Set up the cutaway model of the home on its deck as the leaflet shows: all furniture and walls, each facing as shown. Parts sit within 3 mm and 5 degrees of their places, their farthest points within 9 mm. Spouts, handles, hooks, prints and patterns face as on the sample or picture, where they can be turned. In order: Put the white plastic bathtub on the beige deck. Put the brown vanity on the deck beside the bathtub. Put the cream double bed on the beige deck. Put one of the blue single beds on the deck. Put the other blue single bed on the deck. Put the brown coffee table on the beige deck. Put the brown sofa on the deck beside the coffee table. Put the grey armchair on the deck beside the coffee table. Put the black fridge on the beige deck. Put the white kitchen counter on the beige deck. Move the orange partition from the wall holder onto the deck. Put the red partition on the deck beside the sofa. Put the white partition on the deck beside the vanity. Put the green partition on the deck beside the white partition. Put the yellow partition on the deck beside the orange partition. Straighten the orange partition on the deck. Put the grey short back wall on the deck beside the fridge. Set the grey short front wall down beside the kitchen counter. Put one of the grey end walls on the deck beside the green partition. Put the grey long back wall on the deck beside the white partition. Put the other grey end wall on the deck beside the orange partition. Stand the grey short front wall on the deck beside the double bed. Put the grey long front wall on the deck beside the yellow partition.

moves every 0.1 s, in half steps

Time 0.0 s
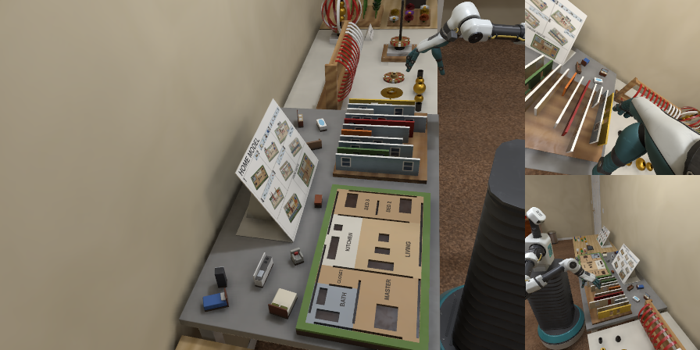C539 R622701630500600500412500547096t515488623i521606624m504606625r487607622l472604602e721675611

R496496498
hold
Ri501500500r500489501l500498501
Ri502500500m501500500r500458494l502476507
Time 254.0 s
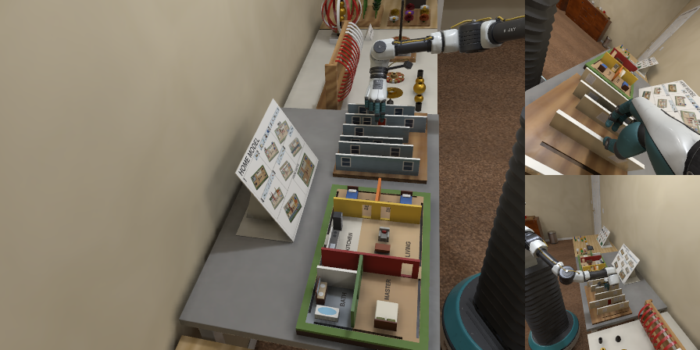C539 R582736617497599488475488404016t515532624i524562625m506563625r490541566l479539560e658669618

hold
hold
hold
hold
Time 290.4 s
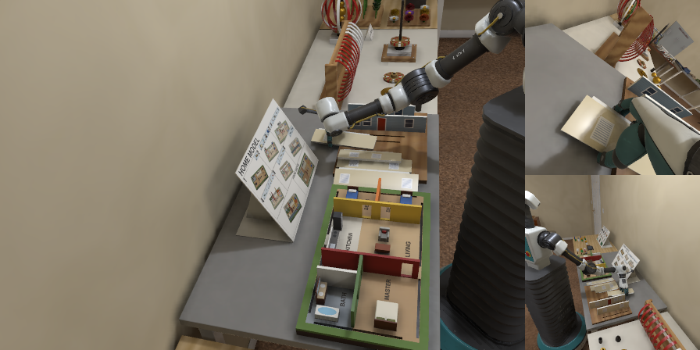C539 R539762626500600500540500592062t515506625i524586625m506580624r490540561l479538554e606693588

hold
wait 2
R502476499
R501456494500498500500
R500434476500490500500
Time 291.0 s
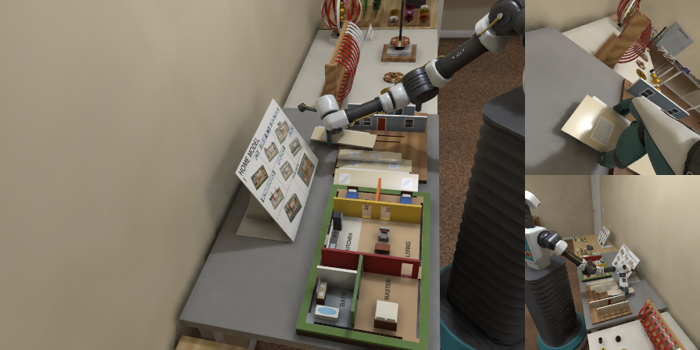C539 R538758626500600500540500592062t515506625i524586625m506580624r490540561l479538554e608693591

R500426451500480500500
R498426426498470501500
R496436410498462501500
R495444401499460498500
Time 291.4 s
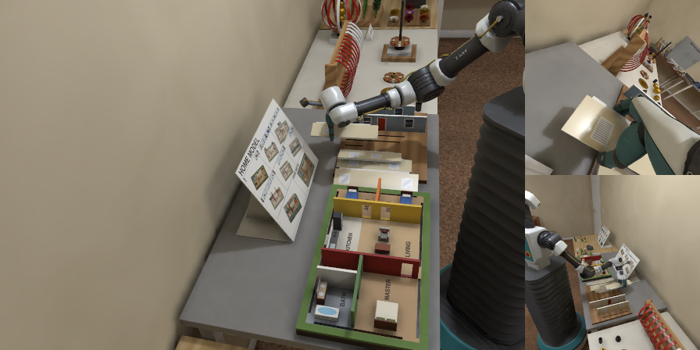C539 R537744612499600499521501598062t515506625i524586625m506580624r490540561l479538554e614696594

R493448402499460498500
R493452405497460499500
R495454411497462499500
R494462429500470500500
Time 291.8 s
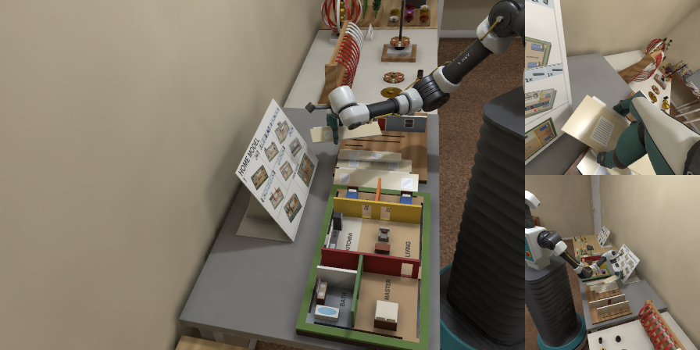C539 R536735593500600498493502600062t515506625i524586625m506580624r490540561l479538554e615700587

R496472449500480500500
R499484471500490500500
hold
hold
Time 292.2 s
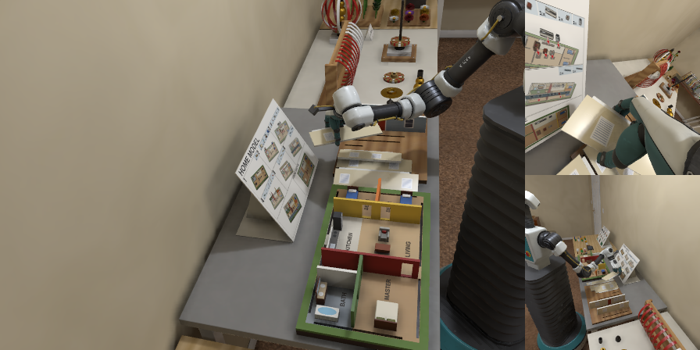C539 R535731586500600499484501599062t515506625i524586625m506580624r490540561l479538554e615701582

hold
hold
hold
R502498499
hold
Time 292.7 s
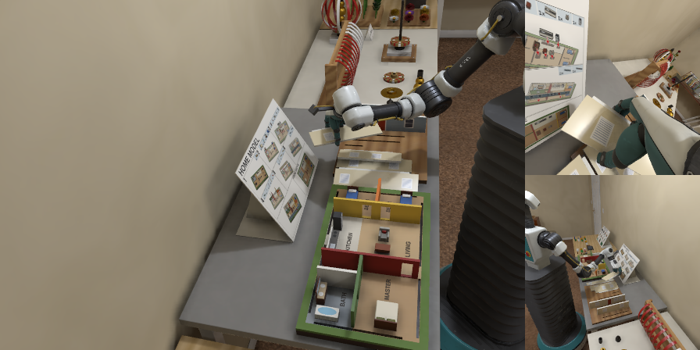C539 R535732587500600498484502599062t515506625i524586625m506580624r490540561l479538554e615701582

hold
hold
B498501503
B493504513
B485508528
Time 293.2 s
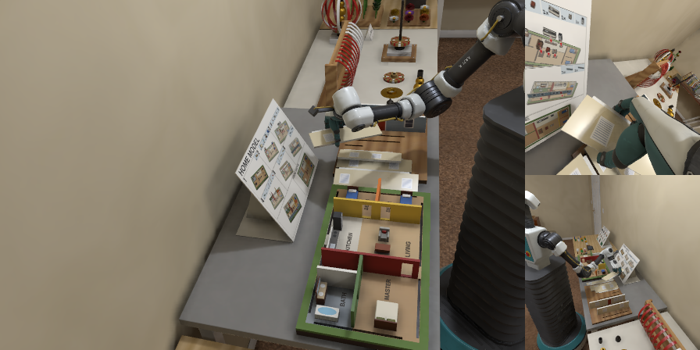C539 R535732585500600498483502599062t515506625i524586625m506580624r490540561l479538554e616701581

R508492497500498500500 B477513544
B469516556
B464519564
R504496502 B460520571
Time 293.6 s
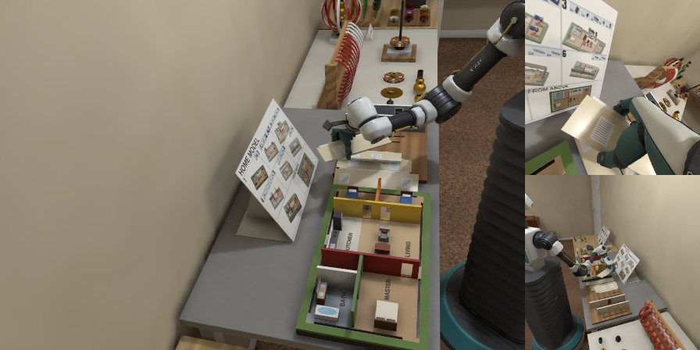C539 R542732562501600498467502594062t515506625i524586625m506580624r490540561l479538554e622702572

B459521574
B459520574
B461519572
B465517564
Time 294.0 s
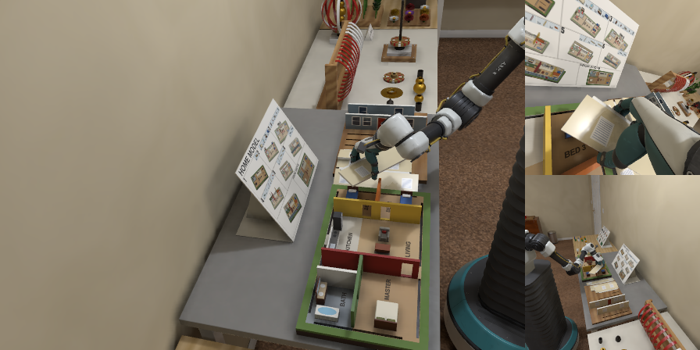C539 R556732533501600499448502585062t515506625i524586625m506580624r490540561l479538554e631701559

B470516556
B477513543
B485508529
B493504513
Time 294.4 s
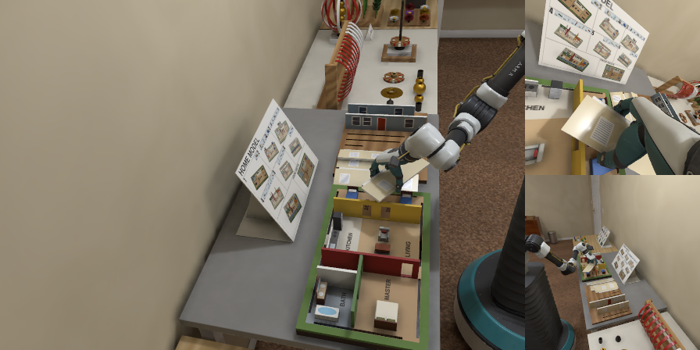C539 R568731517501600499437502578062t515506625i524586625m506580624r490540561l479538554e639701553

hold
hold
hold
hold
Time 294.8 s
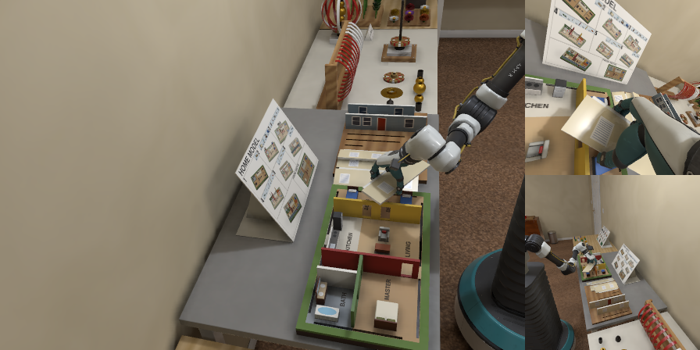C539 R567732516501600499437502577062t515506625i524586625m506580624r490540561l479538554e639701553

hold
hold
hold
hold
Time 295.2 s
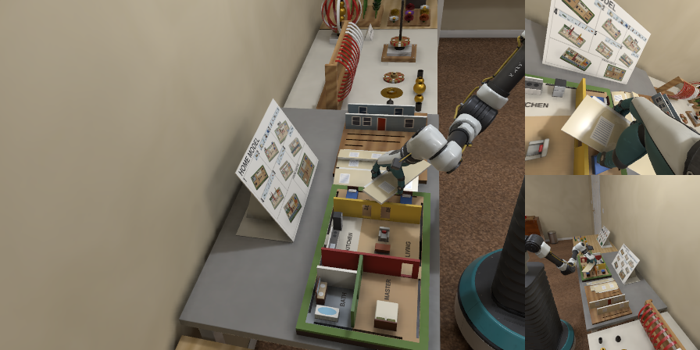C539 R568732516501600499436502577062t515506625i524586625m506580624r490540561l479538554e639701553

R499496481500494500500
R497496461500486500500
R493494434500476500500
R489494420500470500500
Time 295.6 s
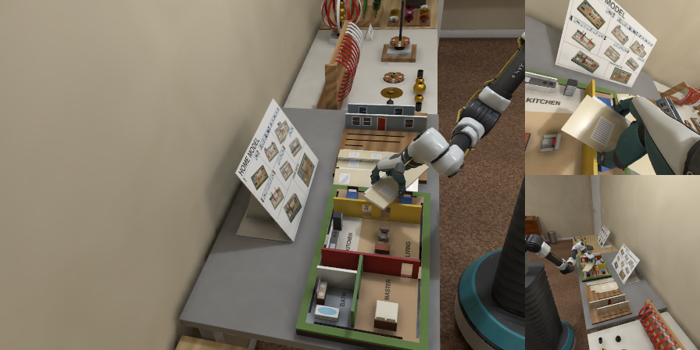C539 R566732509502600499430502571062t515506625i524586625m506580624r490540561l479538554e641702546

R488494409500466500500
R487496404500466500500
R487496404500466500500
R487496404497464499500
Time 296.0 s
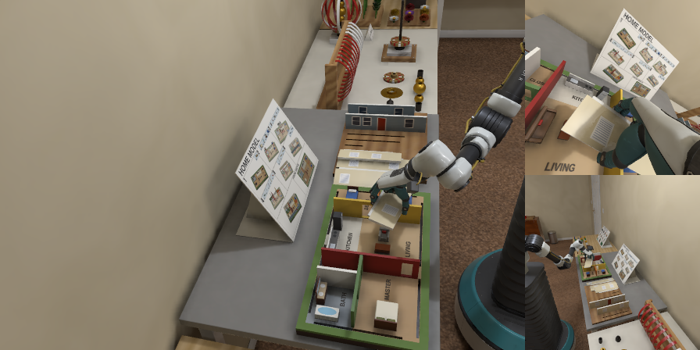C539 R563732490503600500415503552062t515506625i524586625m506580624r490540561l479538554e642699531

R488502409497466499500
R491510416498468501500
R495518440500478500500
R498522465500486500500
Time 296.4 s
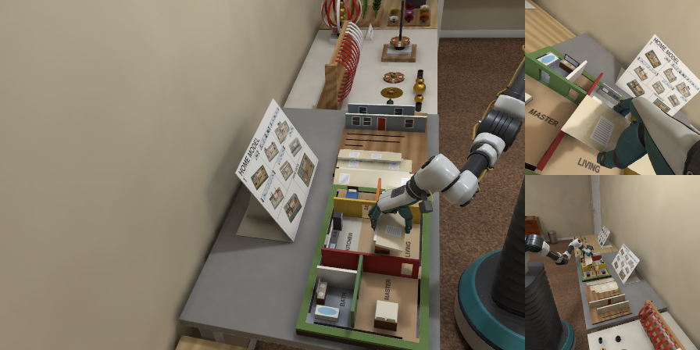C539 R561734473504600500406503533062t515506625i524586625m506580624r490540561l479538554e642694519

R500514486498494501500
R502506496
hold
hold
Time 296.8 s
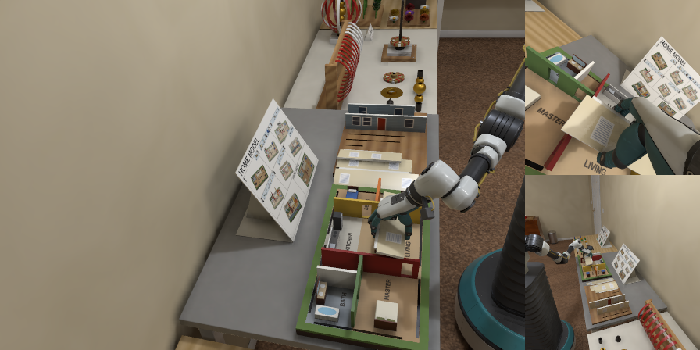C539 R560737471503600499405503530062t515506625i524586625m506580624r490540561l479538554e643693518

hold
hold
hold
R502494503
hold
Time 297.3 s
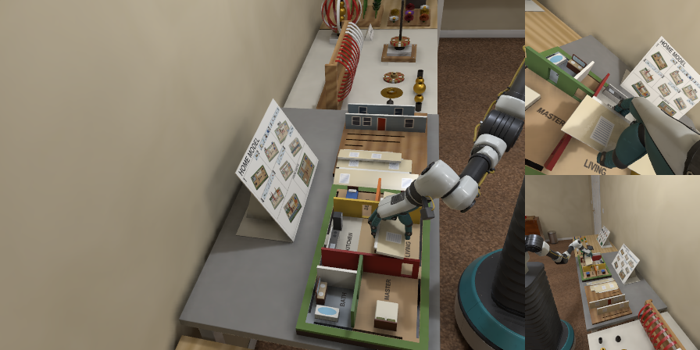C539 R560737471503600499405503530062t515506625i524586625m506580624r490540561l479538554e643693518

hold
hold
R503510501502500496500
R503522501504500495500
R504524499502500496500
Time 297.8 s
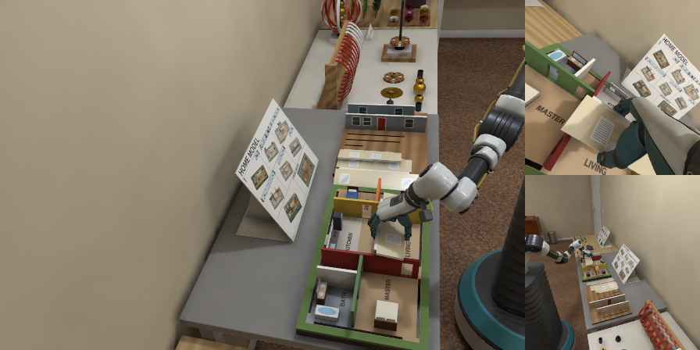C539 R560739471506600500405505530062t515506625i524586625m506580624r490540561l479538554e642692518

R504518499
R504512502
R504510502
R504510502
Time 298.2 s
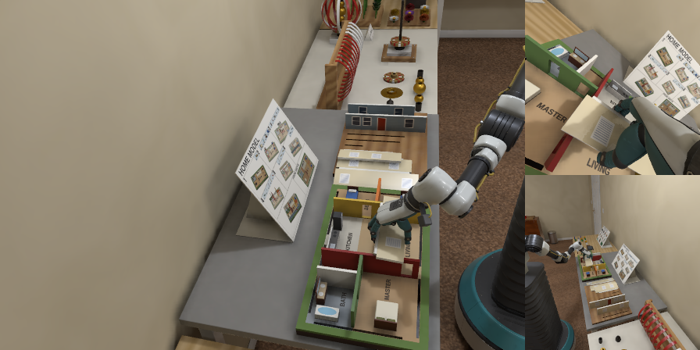C539 R560742471506600500405506530062t515506625i524586625m506580624r490540561l479538554e642692517

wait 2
R504502502
hold
Rt501511500i499493500m500498500
Rt500501500i500500501m500499500
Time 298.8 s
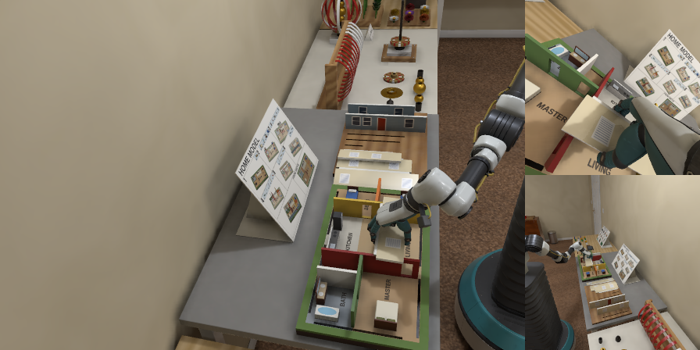C539 R560743471506600500405506530063t514506625i524587625m506580624r490540561l479538554e642692517

Rt500498500i500502500m500502500
Rt500496500i500503500m500504500
Rt500490500i500510500m500517500r500500501l500500501
Rt501485498i500515499m500520500r500500502l500500503
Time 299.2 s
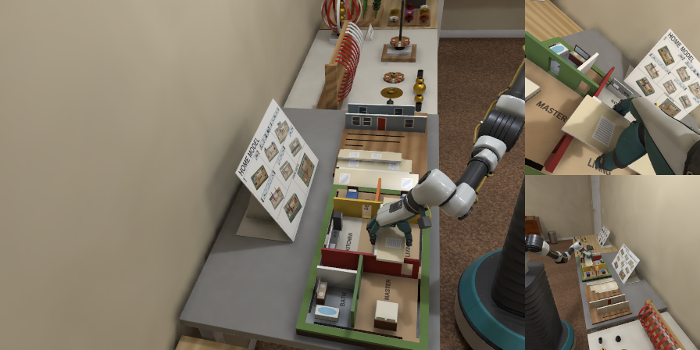C539 R561744471506600500405506530082t514497625i524596625m506592625r490540562l479538555e642692517

Rt501492499i500510500m500514501r500500503
Rt500498499i500503500l500500503
Rt500501501r500500502l500501503
Rr500500502l500500501
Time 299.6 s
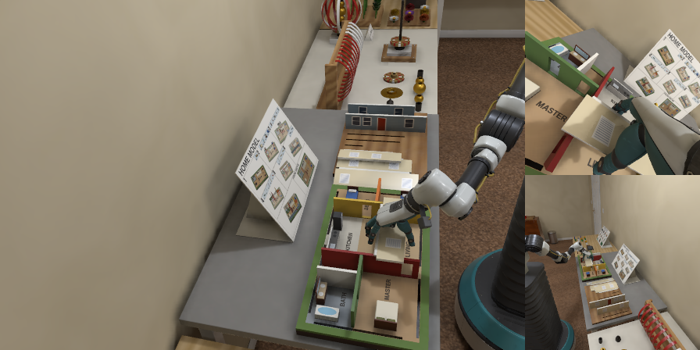C539 R561744471506600501405506530095t515492624i524602625m506601626r490540565l479539559e643692517

Rl500501501
hold
R503492501
R503486501
R503478501
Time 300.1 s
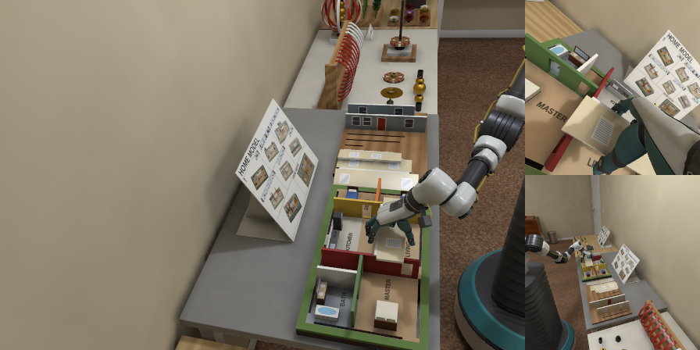C539 R561742471506600501405506530094t515492624i524602625m506601626r490540566l479539559e643692517

R503470501
R503464501
R503462501
R503466501
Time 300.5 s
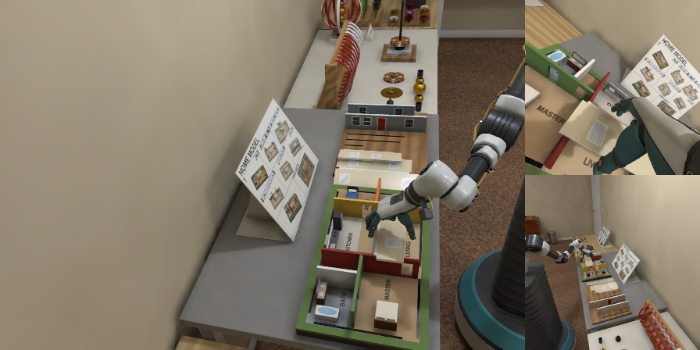C539 R561736471506600500405506530094t515492624i524602625m506601626r490540566l479539559e642692518

R503474501
R503482501
R503490501
hold
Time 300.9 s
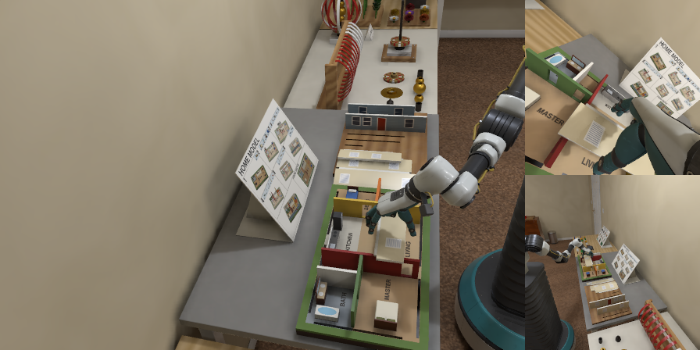C539 R561734471506600500405506530094t515492624i524602625m506601626r490540566l479539559e642692517

hold
R504478502499498498500t500513500i500487500m500489500
R505460504501494497500
R507452507500484493500t500511500i500489500m500489500
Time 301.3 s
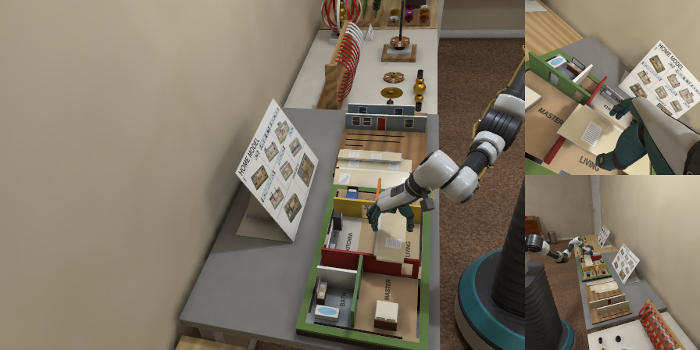C539 R561729471507600501404507527071t515504625i524589625m506591626r490540566l479539559e641692518

R512458511498474490500t500511500i500489500m500488500
R512470514497466485500t500513500i500488500m500488500
R515486514499464484500t500511500i500489500m500488500
R514494513499464484500t500510500i500488500m500488500
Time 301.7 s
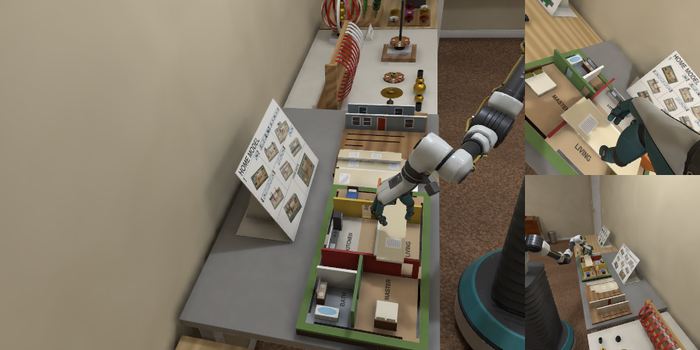C539 R564725474517598502402517504044t515517625i524576626m506576626r490540566l479539559e638693524

R514496510499464484500t500509500i500495500m500489500
R514496510500462483500t500508500i500494500m500494500
R514498510503462483500t500504500m500497500
R513496508503462483500t500502499m500497499
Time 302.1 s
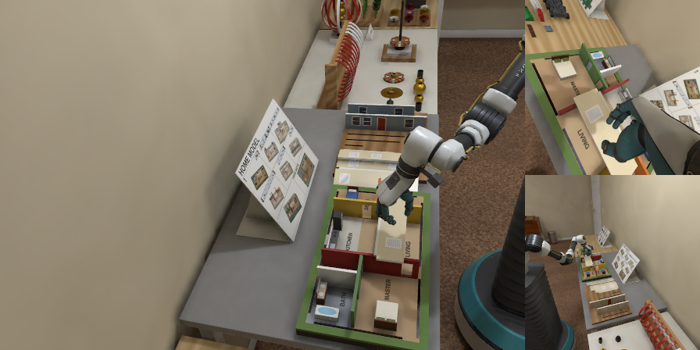C539 R566725476528596509407529478028t515525625i524568626m506568626r490540566l479539559e635692528

R513496508504464485500t501509498i499495499m500495498r500500498l500500499
R513496508504464485500t500501500i500499500m501500500r499500500l501500500
R512498506506464484500m500502501r500500501
R511496505507464485500r500500501l500500501
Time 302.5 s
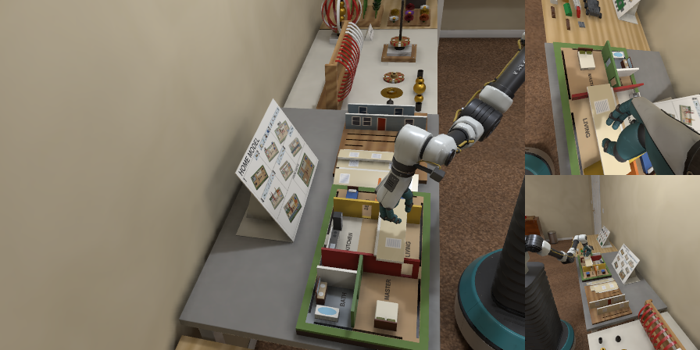C539 R568725478535592521419540457024t515528624i524567626m506567625r490540566l479539559e632690529

R514496503508464487500i500501500m500501500
R514498503508462487500t500499500
R514498503511462488500
R512498504511464488500
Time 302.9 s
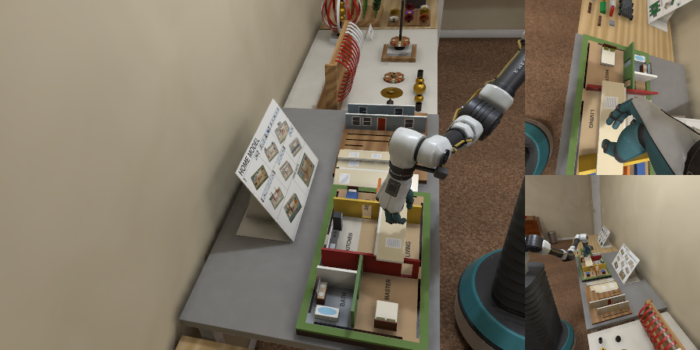C539 R571725479535586536437550441026t515526624i524567625m506567625r490540566l478539560e630686525

R514496503512464489500
R513496501512464489500
R514498500513462491500
R514498500514464493500
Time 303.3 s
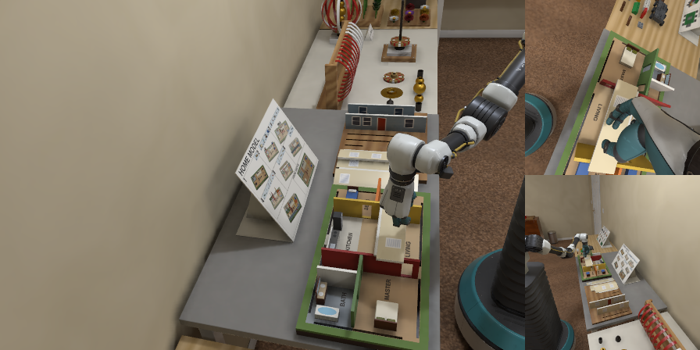C539 R572725480530580552458560432026t515526624i524567625m506567625r490540566l478539560e630682519

R514498500514464493500
R513496498514462493500
R512496499514466495500
R510496500509478499500
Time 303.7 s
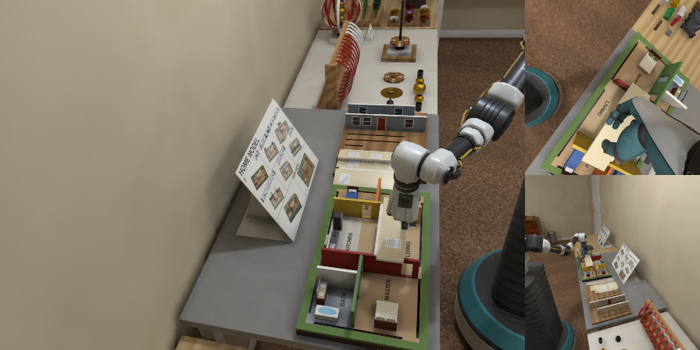C539 R574725480519573566478568430026t515526624i524567625m506567625r490540566l478539560e631678513

hold
R502496503500498500500
hold
hold
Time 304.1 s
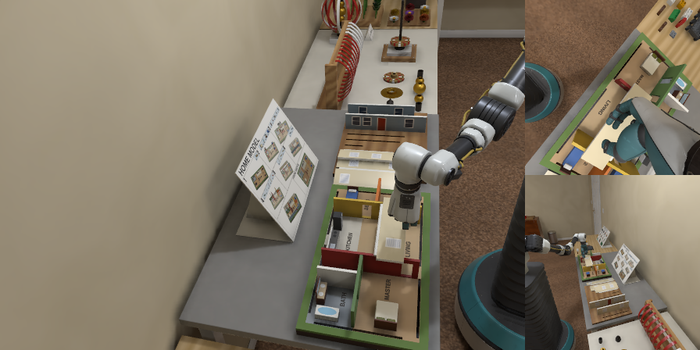C539 R574725480518573566480569430026t515526624i524567625m506567625r490540566l478539560e631678512

R506496498506486498500
R512498496513472498500
R517498496516464499500
R515498497516462499500
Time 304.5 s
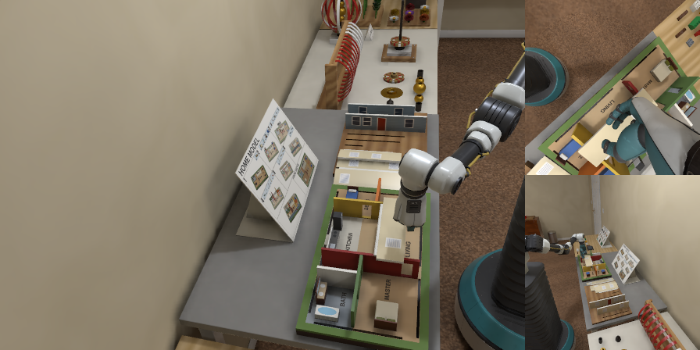C539 R575725480505566575494575434026t515526624i524567625m506567625r490540566l478539560e633676508

R513496498516462499500
R512498499517462500500
R513500498517462503500
R513500498517462503500
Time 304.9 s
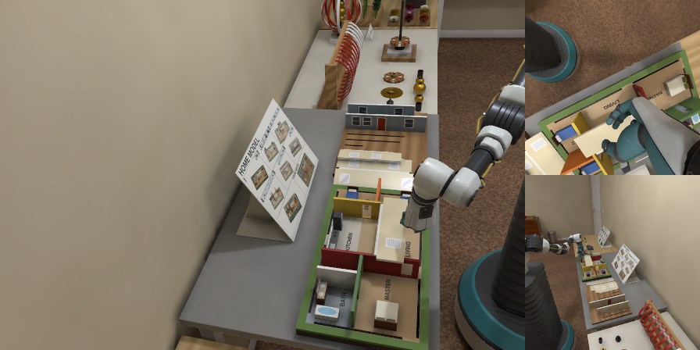C539 R576725479484557580510582444026t515526624i524567625m506567625r490540566l478539560e637676504

R514498495515464504500
R512498496515464504500
R512498496516464506500
R512500496516462509500
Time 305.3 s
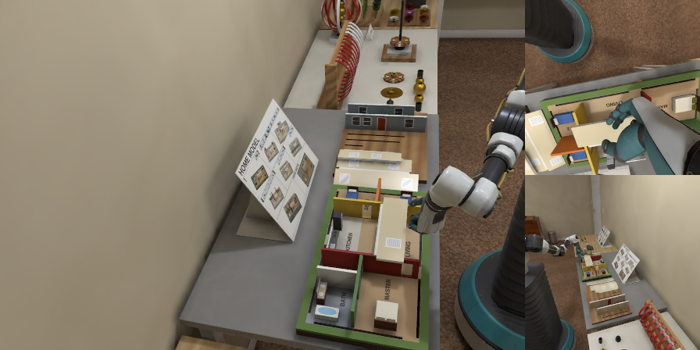C539 R577725478461547579520588457026t515526624i524567625m506567625r490540566l478539560e643680503

R511498495514462510500
R510500498513462508500
R509498496514464510500
R509500496512464511500
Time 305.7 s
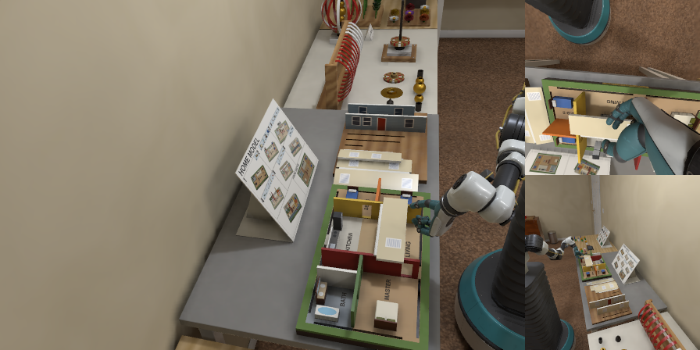C539 R578725477438537570524593472026t515526624i524567625m506568625r490540566l478539560e650687504

R508498494512464511500
R508498494511462512500
R508498494512462514500
R508500497510462515500
